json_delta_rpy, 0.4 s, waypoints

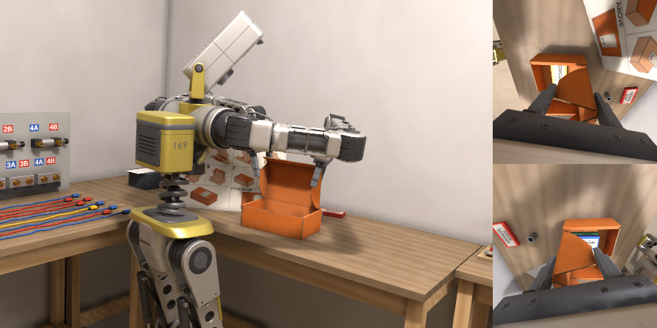R 452 -160 183, -4 23 -97, -88 -48 -8, 69. L 388 38 185, 11 -21 -97, 99 14 8, 69. Base. Camera -927 -1347 538, 65 74 -17, 75 -65 7

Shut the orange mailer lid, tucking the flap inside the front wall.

{"right": {"position": {"x": -0.5, "y": 1.0, "z": -1.2}, "rotation": {"roll": 0.3, "pitch": 1.1, "yaw": -2.5}, "grip": 0.58}, "left": {"position": {"x": -0.8, "y": -1.4, "z": -1.1}, "rotation": {"roll": -0.8, "pitch": 0.7, "yaw": 2.6}, "grip": 0.59}, "base": {"forward": -0.1, "left": 0.0, "turn_left": 0.0}}
